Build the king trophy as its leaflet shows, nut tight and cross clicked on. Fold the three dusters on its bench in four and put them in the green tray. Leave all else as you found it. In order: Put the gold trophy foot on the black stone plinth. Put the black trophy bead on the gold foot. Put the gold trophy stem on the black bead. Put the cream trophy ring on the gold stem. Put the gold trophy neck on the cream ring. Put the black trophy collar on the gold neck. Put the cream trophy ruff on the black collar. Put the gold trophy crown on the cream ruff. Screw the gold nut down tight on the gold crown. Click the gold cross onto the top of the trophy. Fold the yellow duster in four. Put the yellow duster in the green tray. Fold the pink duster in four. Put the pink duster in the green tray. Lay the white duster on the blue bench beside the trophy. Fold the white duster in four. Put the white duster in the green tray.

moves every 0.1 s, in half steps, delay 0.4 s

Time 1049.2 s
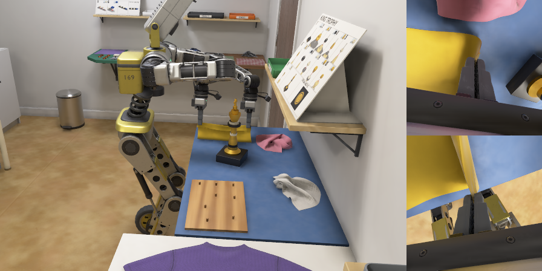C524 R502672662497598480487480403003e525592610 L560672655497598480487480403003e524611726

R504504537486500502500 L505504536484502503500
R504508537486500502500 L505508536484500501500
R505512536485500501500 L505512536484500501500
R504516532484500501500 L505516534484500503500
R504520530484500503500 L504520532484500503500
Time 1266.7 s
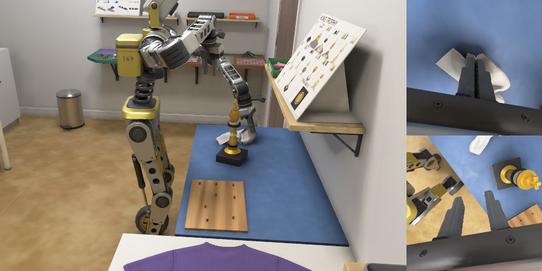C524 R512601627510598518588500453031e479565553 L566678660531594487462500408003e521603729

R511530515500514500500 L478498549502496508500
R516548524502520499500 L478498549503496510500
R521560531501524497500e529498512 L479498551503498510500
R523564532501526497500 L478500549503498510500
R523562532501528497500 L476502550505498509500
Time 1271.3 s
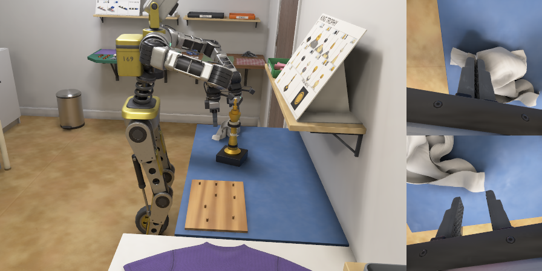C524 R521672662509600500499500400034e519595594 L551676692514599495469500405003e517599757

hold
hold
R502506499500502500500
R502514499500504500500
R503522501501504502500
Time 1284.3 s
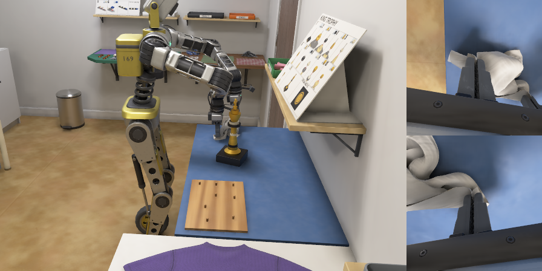C524 R525685661506600499488500401003e520596596 L551672692514599496483498401003e517597759

R514454491501496496500e499464485 L499466504498466501500
R513456489501496496500 L499466503498466501500
R516456491 L501466502496466499500
R517456493499498496500 L501468504496466499500
R521456493501496496500 L501466504496468499500
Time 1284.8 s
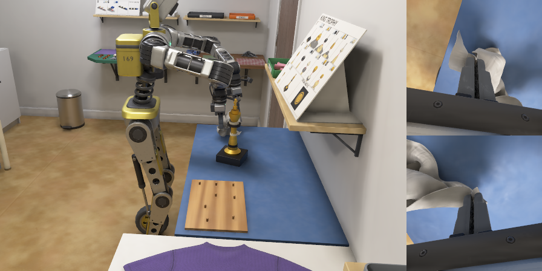C524 R529671658511599500492501400003e520588592 L551662694516599498518495402003e517594761

R523458493501496496500 L503466501496468499500
R523460493499496496500 L503468501495466497500
R525460494498496494500 L503470501495466497500
R529460493 L505468503493466498500
R530460495501498496500 L507468502494468500500
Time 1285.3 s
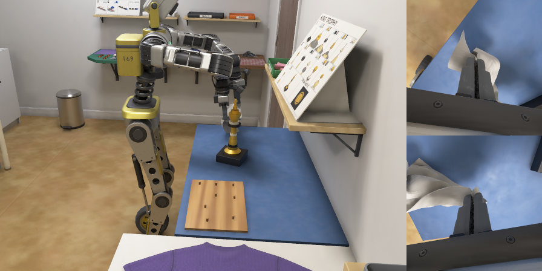C524 R535659656515599501495501400003e519581588 L551652694518598499548491413003e517591762

R530462495500496494500 L507470502494468500500e503482501
R528462495e496476495 L507470502493466498500
R530460495499498496500e497476499 L507470502493466498500
R530460495498498494500e497478497 L509468501493468498500
R530462495500496494500e494480496 L509470501493468498500
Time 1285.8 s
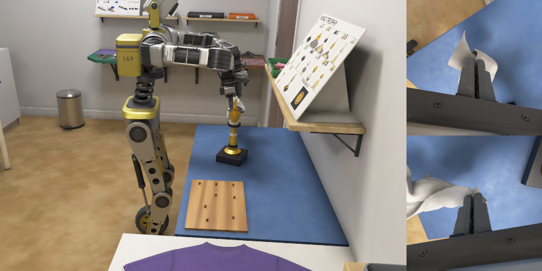C524 R541649654519598501498501400003e517575586 L552644695519598500571486431003e517588763

R530462495501496496500e495480497 L507470502493466498500
R530462495501498496500 L507468502496466499500
R528462495501498496500 L507468502496468499500
R526466496499496496500 L506474500493470498500
R524470496499498496500 L506476500493474498500
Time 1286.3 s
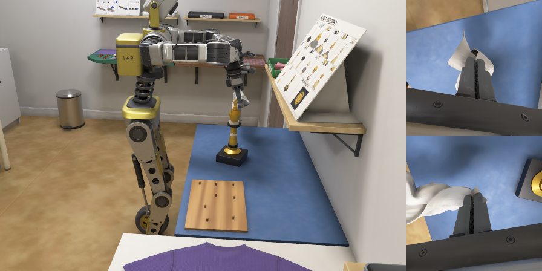C524 R550637653524597501501500400003e516569585 L554635695521598499590480461003e517585763

R518476498499498496500 L504480501496480499500
R512482498 L503486501497486499500
L502494499
R502498499 L500498500500498500500
L500500500
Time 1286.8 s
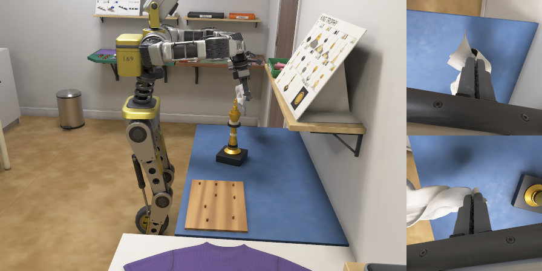C524 R557628652527596501503500400003e516565585 L556628696522597500597478486003e518583762

hold
hold
hold
hold
hold
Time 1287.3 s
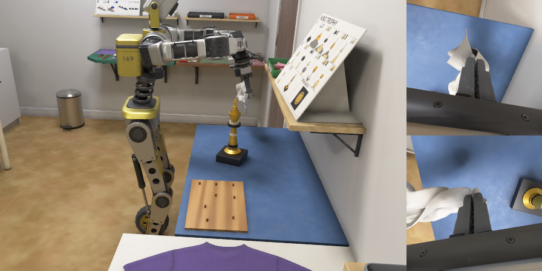C524 R558627651527596501503500400003e515565585 L556627696523597500597478489003e518582762

R480492496 L480492502501500502500
R462484493501500502500 L461484504499500504500
R453480492 L453480505499500504500
R454480494499500504500 L453482505499500504500
R456480493 L455482504500500506500
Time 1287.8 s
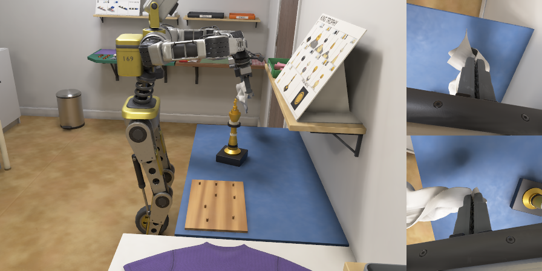C524 R556626651527596501503500400003e515565584 L555627696522598501597478489003e518582763

R460482492499500504500 L459482505
R473490494 L474488504
hold
hold
hold
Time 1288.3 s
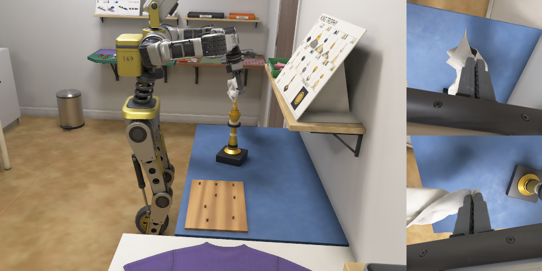C524 R545621649525597501503500400003e511562579 L543622697518598500598482489003e516580766

hold
hold
hold
hold
hold
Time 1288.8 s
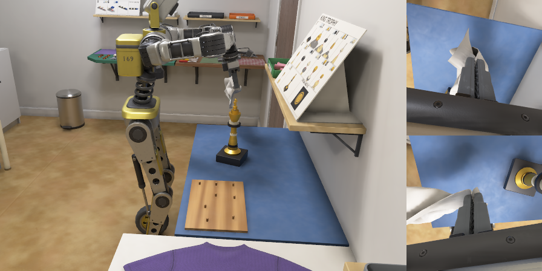C524 R543621649524597500503500400003e511562579 L541621697518598500598482489003e516580766

hold
hold
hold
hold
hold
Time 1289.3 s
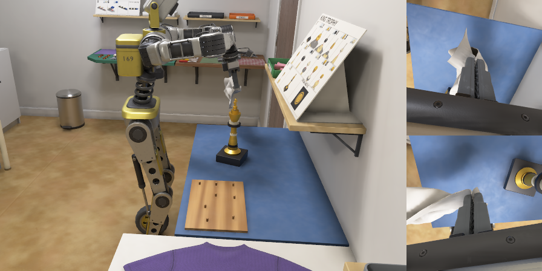C524 R543621649524597500503500400003e511562579 L541621697518598500598482489003e516580766

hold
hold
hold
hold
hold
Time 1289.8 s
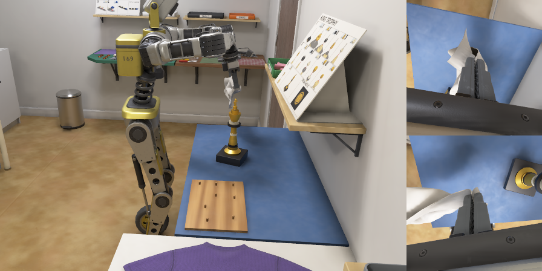C524 R543621649524597500503500400003e511562579 L541621697518598500598482489003e516580766

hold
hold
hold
R495452504e492472502 L494452496
R492410507e487452506 L491410492e503430489
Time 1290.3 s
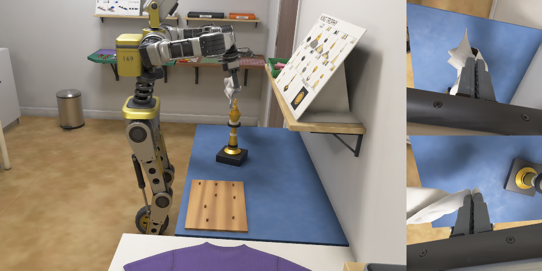C524 R543621649524597500503500400003e511562579 L541621697518598500598482489003e516580766

R491422505 L492422494e498426492
R496476501 L497474497e494458502
R503574501 L502574499e498516507
R503664501 L504664501e501568510
R500680500 L500680500
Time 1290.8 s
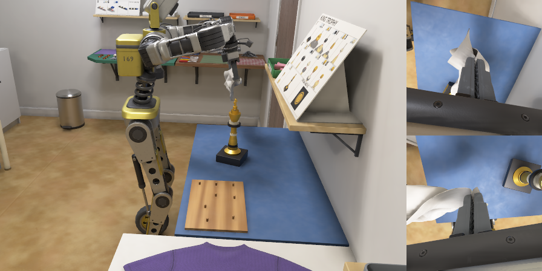C524 R541607650525597501503500400003e509555580 L540607696518598500598482489003e516569765

R500506500 L500506500
R498328501e475424493 L498328501
R494436500e491468497 L494434500500500500500
R496650499e521564506 L496648499
R506606500 L506606500
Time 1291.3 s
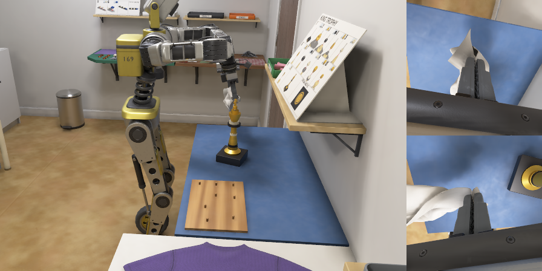C524 R543623650524597501503500400003e513565580 L541623696518598500598482489003e516578767

R503424501 L503424501
R491382499 L490382501
R491452499 L492452501
hold
R504504501
